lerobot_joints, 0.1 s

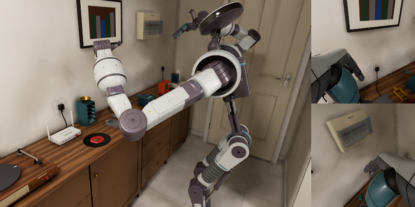R joints 81 116 -23 140 -97 74 -58, 456 -447 623, 66 32 -68, 40 -92 -4, 119, tips 21 -14 152, 30 130 154, 6 130 155. L joints 72 48 -25 111 84 -74 30, 690 168 448, -7 -54 -84, -91 39 -17, 36, tips 22 -15 153, 23 -89 154, 8 -55 93. Torso joints 501. Base. Camera -37 1304 771, 32 -87 -38, -93 -36 5
{"right_j1.pos": 81.4, "right_j2.pos": 115.6, "right_j3.pos": -23.2, "right_j4.pos": 140.2, "right_j5.pos": -97.0, "right_j6.pos": 73.9, "right_j7.pos": -58.3, "right_grip.pos": 100, "right_thumb_x.pos": 21.3, "right_thumb_y.pos": -13.6, "right_thumb_z.pos": 151.9, "right_index_x.pos": 29.9, "right_index_y.pos": 129.6, "right_index_z.pos": 153.6, "right_middle_x.pos": 5.7, "right_middle_y.pos": 130.2, "right_middle_z.pos": 154.5, "left_j1.pos": 72.0, "left_j2.pos": 48.5, "left_j3.pos": -25.1, "left_j4.pos": 110.9, "left_j5.pos": 84.3, "left_j6.pos": -74.1, "left_j7.pos": 30.2, "left_grip.pos": 30, "left_thumb_x.pos": 21.7, "left_thumb_y.pos": -15.2, "left_thumb_z.pos": 153.0, "left_index_x.pos": 22.6, "left_index_y.pos": -88.8, "left_index_z.pos": 154.5, "left_middle_x.pos": 8.1, "left_middle_y.pos": -54.7, "left_middle_z.pos": 92.8, "t1.pos": 501.4, "forward.pos": 0.0, "left.pos": 0.0, "turn_left.pos": 0.0}

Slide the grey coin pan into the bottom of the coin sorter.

{"right_j1.pos": 81.5, "right_j2.pos": 115.6, "right_j3.pos": -23.2, "right_j4.pos": 140.2, "right_j5.pos": -96.9, "right_j6.pos": 73.9, "right_j7.pos": -58.4, "right_grip.pos": 100, "right_thumb_x.pos": 21.2, "right_thumb_y.pos": -13.5, "right_thumb_z.pos": 151.9, "right_index_x.pos": 30.0, "right_index_y.pos": 129.5, "right_index_z.pos": 153.6, "right_middle_x.pos": 5.7, "right_middle_y.pos": 130.2, "right_middle_z.pos": 154.5, "left_j1.pos": 70.9, "left_j2.pos": 45.8, "left_j3.pos": -27.6, "left_j4.pos": 107.5, "left_j5.pos": 84.9, "left_j6.pos": -73.6, "left_j7.pos": 17.9, "left_grip.pos": 22, "left_thumb_x.pos": 21.7, "left_thumb_y.pos": -26.1, "left_thumb_z.pos": 153.0, "left_index_x.pos": 22.6, "left_index_y.pos": -87.6, "left_index_z.pos": 154.4, "left_middle_x.pos": 8.0, "left_middle_y.pos": -54.8, "left_middle_z.pos": 92.9, "t1.pos": 501.4, "forward.pos": 0.0, "left.pos": 0.0, "turn_left.pos": 0.0}
